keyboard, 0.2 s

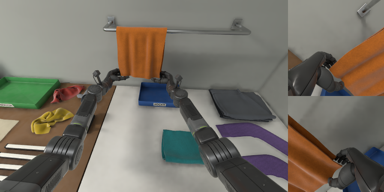R 73 454 670, -83 8 55, 56 0 83, 57, tips 15 11 124, 21 83 125, 4 83 125, -13 83 122, -28 85 109. L -115 445 679, 89 9 44, 44 0 -90, 57, tips 15 -11 125, 21 -83 125, 4 -83 125, -13 -84 121, -28 -85 110. Base. Head 4 42. Camera 1452, 0 68 74, 100 0 0

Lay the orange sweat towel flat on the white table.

R> d1 r1 s1
